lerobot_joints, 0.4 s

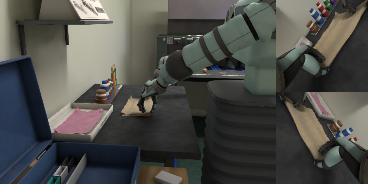R joints 3 60 -22 100 70 -48 11, 406 -375 22, 0 0 -100, 93 38 0, 25, tips 13 20 104, 18 58 105, 3 59 105. L joints 63 -3 -86 70 46 -83 109, 401 -161 21, 0 1 -100, -97 25 1, 23, tips 13 -23 104, 17 -58 105, 4 -59 105. Torso joints 362. Base. Camera 311 948 413, 12 -96 -26, -99 -12 0
{"right_j1.pos": 2.7, "right_j2.pos": 60.4, "right_j3.pos": -21.5, "right_j4.pos": 100.4, "right_j5.pos": 70.1, "right_j6.pos": -47.6, "right_j7.pos": 10.7, "right_grip.pos": 31, "right_thumb_x.pos": 12.7, "right_thumb_y.pos": 20.4, "right_thumb_z.pos": 104.2, "right_index_x.pos": 17.9, "right_index_y.pos": 58.0, "right_index_z.pos": 105.2, "right_middle_x.pos": 3.3, "right_middle_y.pos": 58.8, "right_middle_z.pos": 104.9, "left_j1.pos": 63.3, "left_j2.pos": -2.6, "left_j3.pos": -86.1, "left_j4.pos": 70.2, "left_j5.pos": 46.5, "left_j6.pos": -82.5, "left_j7.pos": 109.4, "left_grip.pos": 29, "left_thumb_x.pos": 13.2, "left_thumb_y.pos": -23.0, "left_thumb_z.pos": 103.6, "left_index_x.pos": 17.4, "left_index_y.pos": -57.9, "left_index_z.pos": 104.8, "left_middle_x.pos": 3.5, "left_middle_y.pos": -59.4, "left_middle_z.pos": 104.7, "t1.pos": 362.5, "forward.pos": 0.0, "left.pos": 0.0, "turn_left.pos": 0.0}

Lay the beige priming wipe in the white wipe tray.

{"right_j1.pos": 2.7, "right_j2.pos": 59.1, "right_j3.pos": -22.2, "right_j4.pos": 98.6, "right_j5.pos": 69.3, "right_j6.pos": -46.0, "right_j7.pos": 8.4, "right_grip.pos": 33, "right_thumb_x.pos": 12.7, "right_thumb_y.pos": 19.4, "right_thumb_z.pos": 104.1, "right_index_x.pos": 17.9, "right_index_y.pos": 59.0, "right_index_z.pos": 105.3, "right_middle_x.pos": 3.3, "right_middle_y.pos": 58.9, "right_middle_z.pos": 105.9, "left_j1.pos": 62.9, "left_j2.pos": -3.7, "left_j3.pos": -87.2, "left_j4.pos": 67.4, "left_j5.pos": 45.6, "left_j6.pos": -80.2, "left_j7.pos": 109.1, "left_grip.pos": 32, "left_thumb_x.pos": 12.2, "left_thumb_y.pos": -20.0, "left_thumb_z.pos": 104.5, "left_index_x.pos": 17.4, "left_index_y.pos": -58.9, "left_index_z.pos": 105.8, "left_middle_x.pos": 3.5, "left_middle_y.pos": -58.4, "left_middle_z.pos": 105.7, "t1.pos": 362.7, "forward.pos": 0.1, "left.pos": 0.1, "turn_left.pos": 0.0}
